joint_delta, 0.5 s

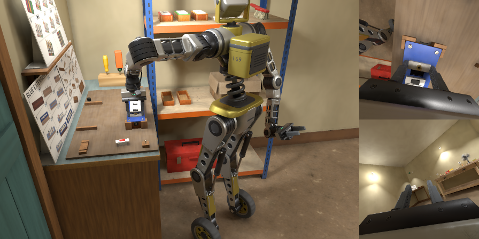R joints -21 21 -79 38 96 -102 28, -293 -202 780, -84 22 49, 12 97 -22, 40. L joints 36 102 -67 126 -100 61 -7, 255 416 906, -1 1 -100, 58 82 0, 54. Torso joints 466. Base. Camera -746 1095 1504, 63 -62 -47, -70 -71 -1

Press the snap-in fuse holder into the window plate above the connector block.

R499506501514502500510500 L490488489487487482501490 T499 B500500500
